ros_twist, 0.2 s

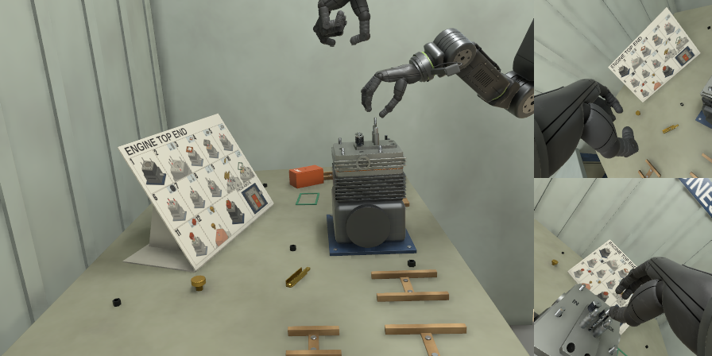R 456 24 1028, 41 20 -89, 82 35 46, 19, tips 12 23 104, 18 55 105, 4 55 105, -10 56 102, -24 57 92. L 453 271 1168, 0 0 -100, -100 0 0, 14, tips 14 -21 91, 14 -58 91, 5 -37 63, -8 -33 56, -18 -33 50. Base. Camera 226 1039 1184, 43 -86 -27, -90 -42 -8

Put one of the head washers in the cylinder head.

right_twist: {linear: {x: 0.006, y: -0.002, z: -0.004}, angular: {x: 0.00, y: 0.00, z: 0.00}}
right_gripper: {position: 0.019}
right_thumb: {thumb_x: 0.000, thumb_y: 0.000, thumb_z: 0.000}
right_index: {index_x: 0.000, index_y: 0.000, index_z: 0.000}
right_middle: {middle_x: 0.000, middle_y: 0.000, middle_z: 0.000}
right_ring: {ring_x: 0.000, ring_y: 0.000, ring_z: 0.000}
right_little: {little_x: 0.000, little_y: 0.000, little_z: 0.000}
left_twist: {linear: {x: 0.000, y: 0.000, z: 0.000}, angular: {x: 0.00, y: 0.00, z: 0.00}}
left_gripper: {position: 0.014}
left_thumb: {thumb_x: 0.000, thumb_y: 0.000, thumb_z: 0.000}
left_index: {index_x: 0.000, index_y: 0.000, index_z: 0.000}
left_middle: {middle_x: 0.000, middle_y: 0.000, middle_z: 0.000}
left_ring: {ring_x: 0.000, ring_y: 0.000, ring_z: 0.000}
left_little: {little_x: 0.000, little_y: 0.000, little_z: 0.000}
cmd_vel: {linear: {x: 0.000, y: 0.000}, angular: {z: 0.00}}
